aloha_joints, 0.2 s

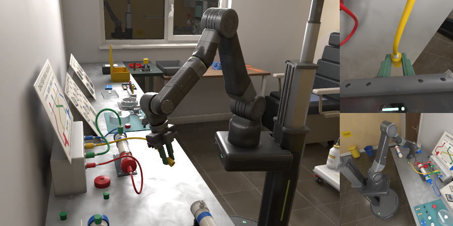R joints -38 40 87 13 64 -100, 427 262 111, -26 6 -96, -74 -65 16, 22. Torso joints 506. Base. Camera 489 1223 663, -6 -93 -36, -100 5 3
[-0.656, 0.704, 1.515, 0.234, 1.111, -1.738, 0.20, 0.506, 0.000, 0.000, 0.000]

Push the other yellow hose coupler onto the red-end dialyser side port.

[-0.743, 0.648, 1.513, -0.006, 1.212, -1.559, 0.00, 0.506, 0.000, 0.000, 0.000]
